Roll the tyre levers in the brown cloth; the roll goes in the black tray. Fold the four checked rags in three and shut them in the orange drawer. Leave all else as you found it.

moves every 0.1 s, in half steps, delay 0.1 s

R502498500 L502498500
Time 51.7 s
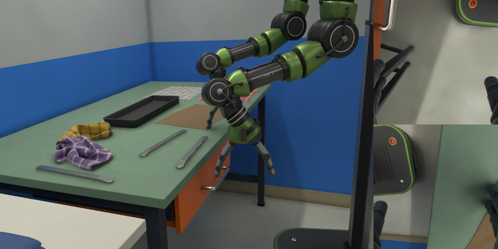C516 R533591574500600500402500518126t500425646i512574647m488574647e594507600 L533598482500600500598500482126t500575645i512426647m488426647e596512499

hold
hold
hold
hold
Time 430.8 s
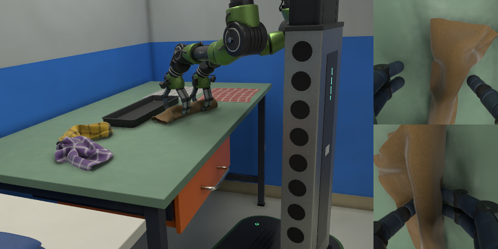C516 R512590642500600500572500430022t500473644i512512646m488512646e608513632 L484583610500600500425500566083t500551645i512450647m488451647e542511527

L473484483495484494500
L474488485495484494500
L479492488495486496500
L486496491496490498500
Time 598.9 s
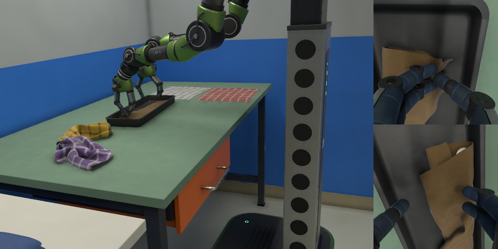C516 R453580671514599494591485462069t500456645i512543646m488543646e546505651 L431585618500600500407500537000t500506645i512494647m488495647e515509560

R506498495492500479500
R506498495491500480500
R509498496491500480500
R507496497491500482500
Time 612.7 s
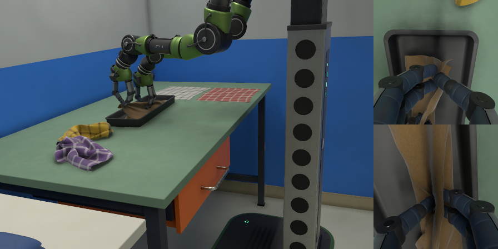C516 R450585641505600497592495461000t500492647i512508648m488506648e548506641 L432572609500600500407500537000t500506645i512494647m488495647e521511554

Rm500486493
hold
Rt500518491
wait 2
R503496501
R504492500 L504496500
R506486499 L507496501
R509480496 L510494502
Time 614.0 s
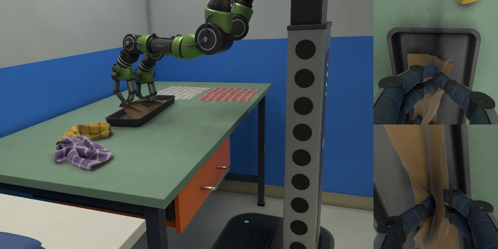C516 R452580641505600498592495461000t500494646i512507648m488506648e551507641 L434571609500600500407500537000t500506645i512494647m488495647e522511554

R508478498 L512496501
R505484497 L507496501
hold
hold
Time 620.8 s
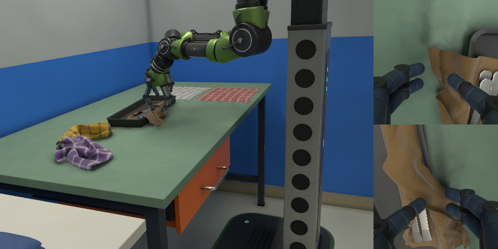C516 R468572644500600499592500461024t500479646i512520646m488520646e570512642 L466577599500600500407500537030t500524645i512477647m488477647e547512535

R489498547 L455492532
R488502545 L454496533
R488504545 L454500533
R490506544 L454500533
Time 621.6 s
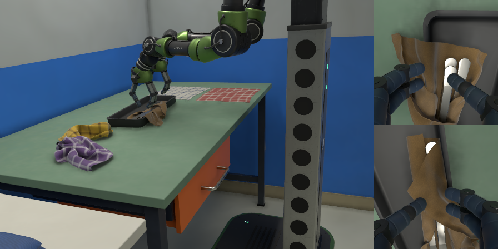C516 R464572659500600499592500461024t500479646i512520646m488520646e566512645 L451575609501600500407500537030t500524645i512477647m488477647e533513547

R490504544 L454500533
R487504544 L454500533
R488504541 L455498532
R490504536 L460498528
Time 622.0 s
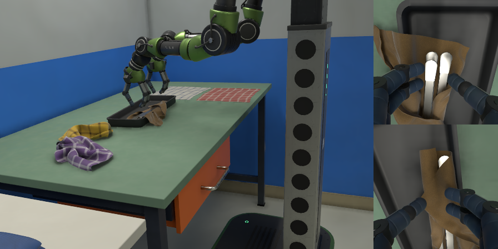C516 R462573666500600500592500461024t500479646i512520646m488520646e563511647 L443576615501600500407501537030t500524645i512477647m488477647e526512553

R493502532 L466498522
R496500524 L476498516
R498500514 L485498511
hold
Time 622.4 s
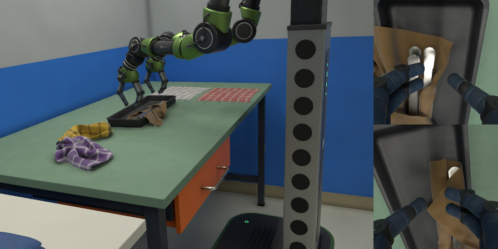C516 R460574672500600500592500461024t500479646i512520646m488520646e561510648 L437576619501600500407501537030t500524645i512477647m488477647e520511558

hold
hold
hold
R501500502 L500500500499500498500t500499500i500502500m500502500
R501504502498500496500 L501504502498500496500t500494499i500505499m500505499
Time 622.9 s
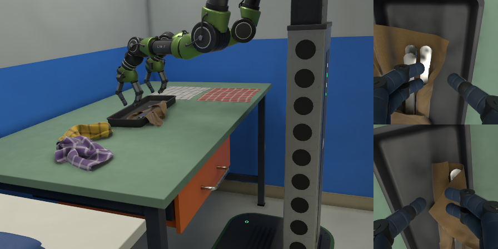C516 R460574673500600500592500461024t500479646i512520646m488520646e561510648 L436576620500600500407500537030t500524645i512477647m488477647e519510559

R501510506497500493500 L501508506497500493500t500498500i500502500m500502500
R500514509497500488500 L502512508495500489500t500493498i500506498m500506498
R498520514494500483500 L501514513492500484500t500499500i500501500m500501500
R497524517492500479500 L503518516492500479500t500501501i500499501m500500501
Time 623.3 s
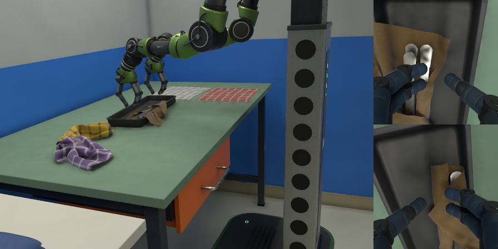C516 R460576674504600498592495461024t500479646i512520646m488520646e558510649 L436577621505600498407505537020t500519644i512482646m488482646e517509560

R497528517490500478500 L502522519492500477500i500498501m500498501
R498530519492500477500 L502526519492498477500
R499532516492500479500 L502528514491498482500
R499530512495500485500 L503528512493500486500
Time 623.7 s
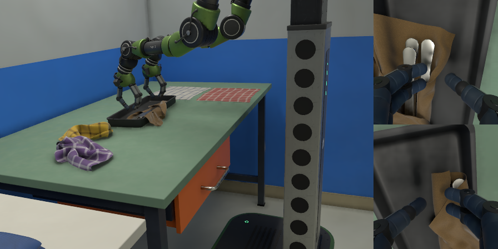C516 R459581677517598493591482462024t500479646i512520646m488520646e550506652 L436581624517598493409518536023t500521646i512480647m488480647e510506566

R501526506 L504526505496500491500
R503522501498500496500 L503522501
R504516498 L504518498
R502510499 L502510499
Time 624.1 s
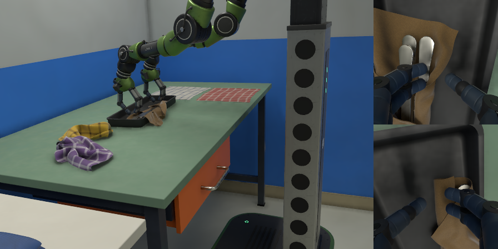C516 R459586678522597491589476462024t500479646i512520646m488520646e544503654 L437586625523597491410524536023t500521646i512480647m488480647e505503570

hold
hold
R502500499
hold
hold
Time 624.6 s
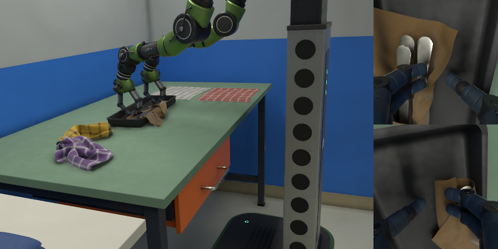C516 R459587678522597491589476462024t500479646i512520646m488520646e543503655 L437587625522597491410524536023t500521646i512480647m488480647e504503571

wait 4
L502500499
R501500497 L502502499
R501502497
R501504497 L502504499
R502504499
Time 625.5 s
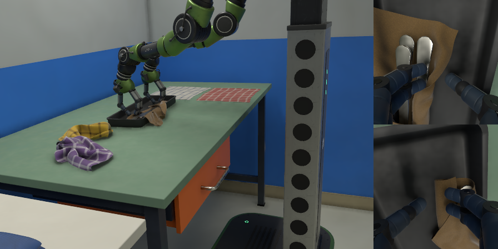C516 R459587678522597491589476462024t500479646i512520646m488520646e543503655 L437587625522597491410524536023t500521646i512480647m488480647e504503571

R502504499 L502504499
R504504498
R504504498 L502504499
hold
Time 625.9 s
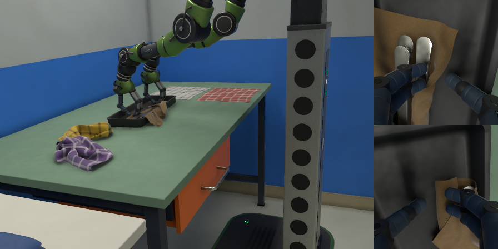C516 R459588678522597491589476462024t500479646i512520646m488520646e542503655 L437588625523597491410524536023t500521646i512480647m488480647e504503571

R502502499
hold
hold
hold
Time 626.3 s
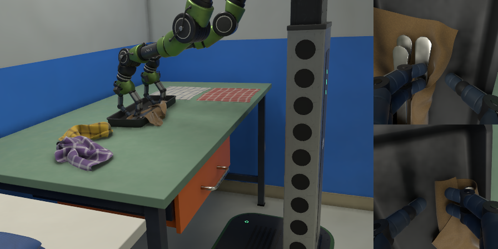C516 R459589678522597491589476462024t500479646i512520646m488520646e542503655 L437589625522597491410524536023t500521646i512480647m488480647e504502571

hold
R502498499502500504500
R504498500503500505500
R504500500503500507500
R504500500504500509500
R504500500504500509500
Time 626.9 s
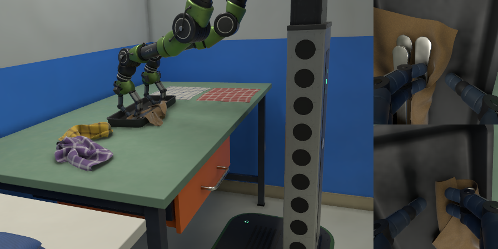C516 R460589678520598492590478462024t500479646i512520646m488520646e544504654 L437589625522597491410524536023t500521646i512480647m488480647e504502571

R504502498504500509500
R504502498502500510500
R504500498502500508500
R504502500503500505500
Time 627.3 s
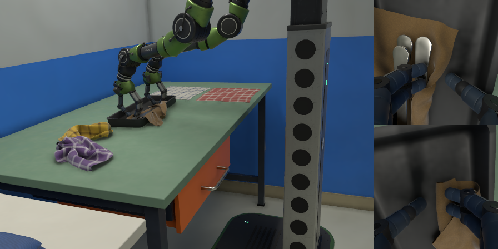C516 R460589678515599494591484462024t500479646i512520646m488520646e547505653 L437588625522597491410524536023t500521646i512480647m488480647e504502571

R502498499499500498500
Rm500499501
hold
hold
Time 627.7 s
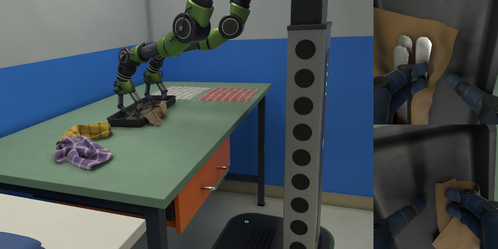C516 R460589678514599494591484462024t500479646i512520646m488520646e548505653 L437588625522597491410524536023t500521646i512480647m488480647e504502571

hold
hold
R504500498t500505500i500496500m500494500 L504498498t500495500i500505500m500505500
R505500497499500498500 L505498497499500498500
R507500497t500505500i500495500m500494500 L505498497t500495500i500505500m500505500
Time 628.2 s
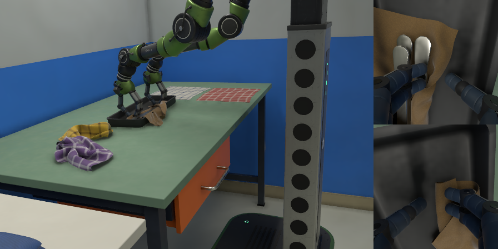C516 R460589678515599494591484462022t500480646i512519646m488519647e548505653 L437588625522597491410524536022t500520646i512481647m488481647e504502571

R507500497498500496500t500505500i500495500m500494500 L507498497499500498500t500495500i500505500m500505500
R507500497t500505500i500495500m500494500 L505498497499500498500t500495500i500505500m500505500
R507500497500500496500t500505500i500495500m500494500 L507498497499500498500t500495500i500505500m500506500
R508500498t500505500i500495500m500494500 L507498497499500498500t500495500i500506500m500506500
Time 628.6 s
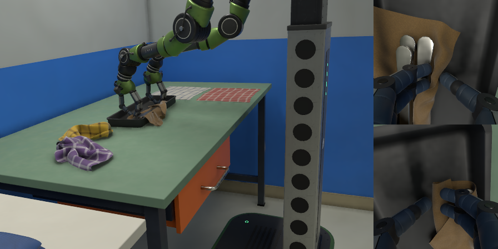C516 R461589678516598493591482462009t500487646i512513646m488512647e548505653 L438588625524597490410525535009t500513646i512487647m488486647e504503571

R508500498500500496500t500505500i500495500m500495500 L507498497499500498500t500495500i500506500m500506500
R508500498t500505500i500495500m500495500 L507498497499500498500t500494500i500506500m500507500
R507500497t500505500i500495500m500495500 L505498497499500498500t500494499i500506499m500507499
R507500497499500498500t500505500i500495500m500495500 L505500497499500498500t500494499i500507499m500507499
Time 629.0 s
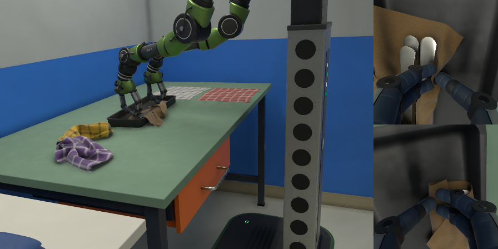C516 R462588677519598493590480462000t500494646i512507647m488505647e548505653 L439588624525596490410527535000t500507646i512493647m488492648e504503571

R505500497t500505500i500495500m500495500 Lt500496498i500504498m500504498
Rt500502499i500499499m500499499 Lt500490495i500509496m500509496
Rt500509496i500494497m500494497 Lt500484492i500513494m500513494
Rt500514492i500489495m500489495 Lt500482491i500515493m500514493
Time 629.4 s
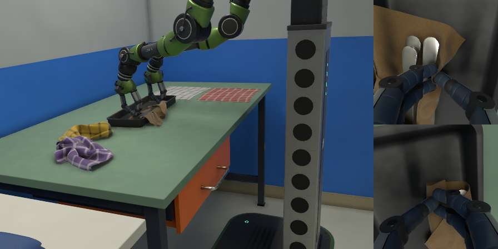C516 R462588677519598492590479462000t500495647i512505647m488503647e548505653 L439588624526596490411528535000t500507646i512493648m488494647e504503571

Rt500517491i500487494m500486494 Lt500483491m500513494
Rm500487494
hold
hold
hold
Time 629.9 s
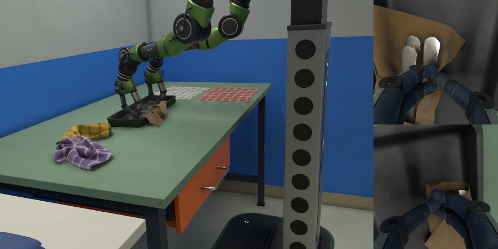C516 R462588677519598492590479462000t500498645i512503646m488502646e548505653 L439588624526596490411528535000t500506646i512493647m488495647e504503571

R502496499i500489495
R502492499t500505496i500498498m500498498
R502484499t500486500i500515500m500514500
R502476499t500478500i500524500m500524500
R505472497499502498500t500474501i500521501m500521501
R508472494497506495500i500516501m500517501
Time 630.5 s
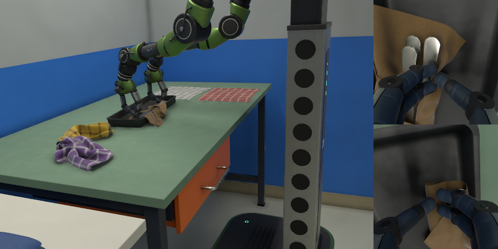C516 R462587677519598492590479462009t500487645i512514646m488513646e548506653 L439588624526596490411528535000t500506646i512493647m488495647e504503571

R511478490496508491500t500491500m500509500
R515484489494508487500
R516486488491510486500
R516488488491510486500
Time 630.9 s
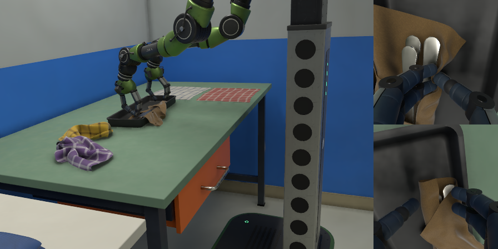C516 R464583676523597490588475460042t500470645i512529647m488529647e549506653 L439588624526596490411528535000t500506646i512493647m488495647e504503571

R516490488493510486500
R516490488493510486500
R518490487493508486500
R518492487494508487500
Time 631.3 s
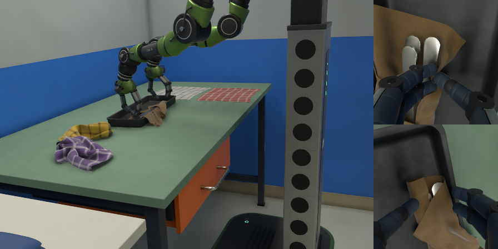C516 R467581674530594484583466456043t500469645i512529647m488530647e547505653 L439588624526596490411528535000t500506646i512493647m488495647e504503571

R517502490496506491500
R514512491497504495500
R513516494498502496500
R509512496
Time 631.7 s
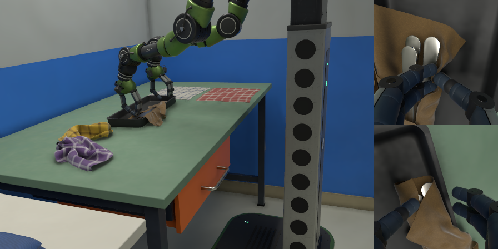C516 R469581672534592480579460454043t500469645i512529647m488530647e546505653 L439588624526596490411528535000t500506646i512493647m488495647e504503571

R505506497
hold
hold
hold
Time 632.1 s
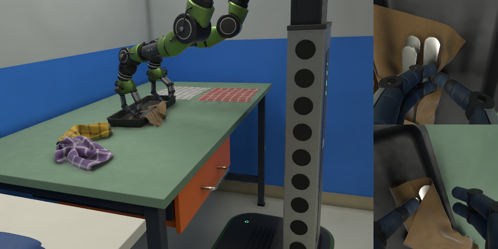C516 R470583672535591480579459454043t500469645i512529647m488530647e546505653 L439588624526596490411528535000t500506646i512493647m488495647e504503571

hold
R502500499
R502502499
R502504499
R500504500
R500504500
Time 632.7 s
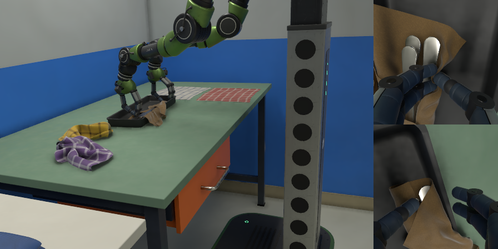C516 R470584672535591480579459454043t500469645i512529647m488530647e546505653 L439588624526596490411528535000t500506646i512493647m488495647e504503571

R500504500
R502504499
R502504499
R502504499
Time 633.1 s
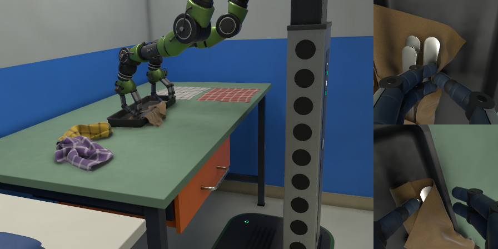C516 R470585672535591480579459454043t500469645i512529647m488530647e546504654 L439588624526596490411528535000t500506646i512493647m488495647e504503571

R502504499
R502504499
R502504499
hold
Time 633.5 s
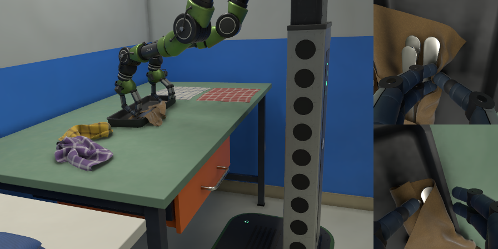C516 R470585672535591480579460454042t500470645i512529647m488530647e545504654 L439588624526596490411528535000t500506646i512493647m488495647e504503571

Rt500499501
R502498499t500498501 L502498499
hold
Rt500497501
hold
Rt500497500
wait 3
R497500499
R492500502
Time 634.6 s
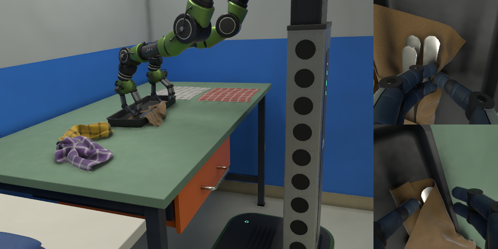C516 R470585672535591480579460454043t500469645i512529647m488530647e545504654 L439588624526596490411528535000t500506646i512493647m488495647e504503571

R486502504
R483502506
R483502506
R483504506
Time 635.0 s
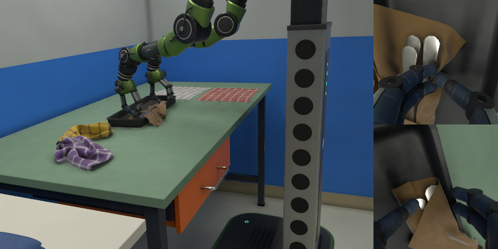C516 R468585673535591480579459454043t500469645i512529647m488530647e543503654 L439588624526596490411528535000t500506646i512493647m488496647e504503571

R483504506t500500501
R483504506t500501500
R481506507i500497499
R481506507i500495499m500496500
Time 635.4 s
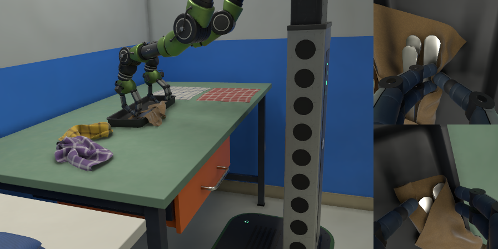C516 R465586674536591479579459454048t500468646i512534648m488533647e539501655 L439588624525596490411528535000t500506646i512493647m488496647e504503571

R481506507m500494500
R482506509i500492498m500492499
R480506509i500490498m500490499
R480504509i500488498m500489499
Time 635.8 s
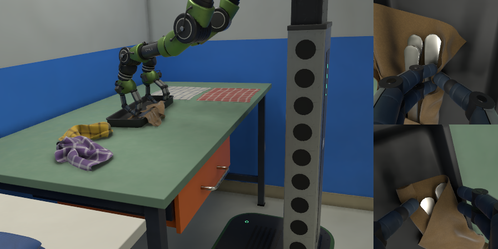C516 R463587675536591479579458454051t500469646i512536648m488536647e534498657 L439587624525596490411527535000t500506646i512493647m488496647e504503571

R480504509i500487497m500487499
R482504509i500486497m500486499
Ri500485497m500485498
Ri500485497m500485498
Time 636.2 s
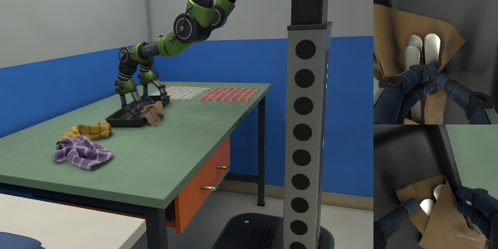C516 R459587676536591479578458454049t500469645i512535647m488535647e529494659 L439587624525596490411527535000t500506646i512493647m488496647e504503571

Ri500484497m500484498
Ri500485497m500485498
Rm500484498
hold
